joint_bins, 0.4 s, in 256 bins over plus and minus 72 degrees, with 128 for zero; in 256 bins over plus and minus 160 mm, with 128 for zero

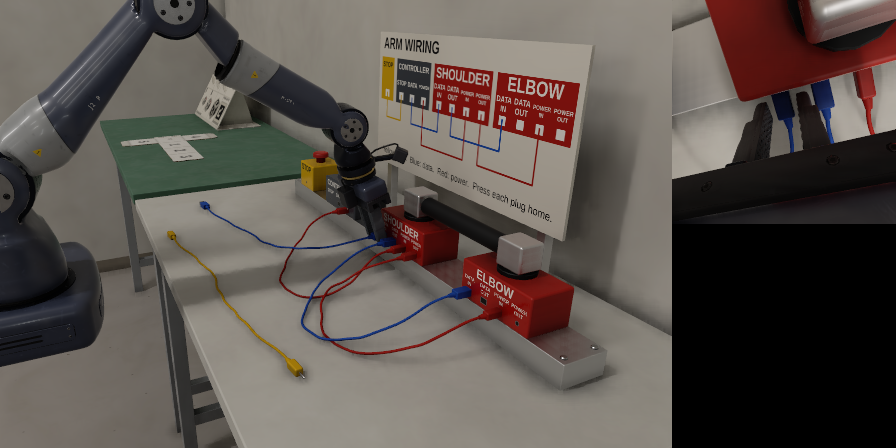R joints 5 53 68 3 41 -7, 675 -48 66, 31 0 -95, 0 -100 0, 26. Torso joints 529. Base. Camera 171 -921 467, 40 84 -36, 90 -43 0

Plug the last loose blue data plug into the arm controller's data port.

128 126 130 128 129 128 67 128 128 128 128
